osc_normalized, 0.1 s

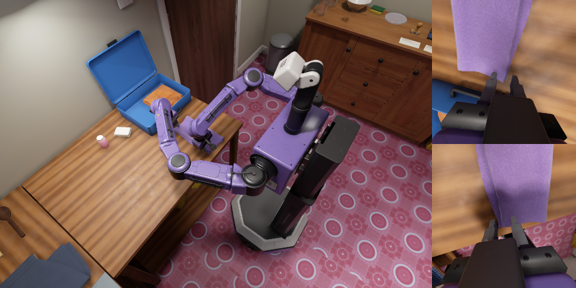R 400 136 41, 0 -20 -98, 0 -98 20, 31. L 618 138 38, 0 -20 -98, 1 98 -20, 31. Base. Camera -75 630 1085, 35 -43 -83, -80 -60 -3

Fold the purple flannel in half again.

[0.008, -0.043, 0.082, 0.007, -0.018, 0.012, 0.33, -0.005, -0.001, 0.051, 0.006, -0.004, 0.098, 0.28, 0.000, 0.000, 0.000]
